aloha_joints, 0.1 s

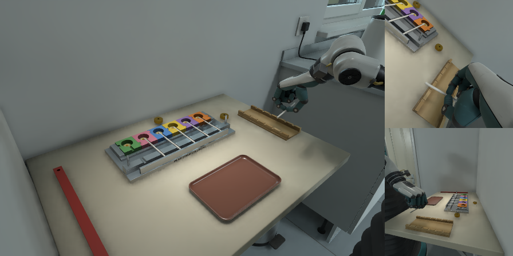R joints -13 29 120 11 -70 30, 385 -352 74, 1 1 -100, 97 -26 0, 0, tips 18 38 106, 19 52 108, 6 43 67, -10 40 59, -21 40 54. Torso joints 426. Base. Camera 317 377 425, 40 -75 -53, -87 -49 2
[-0.226, 0.503, 2.086, 0.197, -1.221, 0.529, 0.00, 0.018, 0.038, 0.106, 0.019, 0.052, 0.108, 0.006, 0.043, 0.067, -0.010, 0.040, 0.059, -0.021, 0.040, 0.054, 0.426, 0.000, 0.000, 0.000]

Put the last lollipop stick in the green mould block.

[-0.100, 0.585, 2.019, 0.484, -1.207, 0.279, 0.00, 0.018, 0.041, 0.105, 0.020, 0.048, 0.106, 0.006, 0.044, 0.065, -0.010, 0.041, 0.058, -0.021, 0.041, 0.052, 0.426, 0.000, 0.000, 0.000]
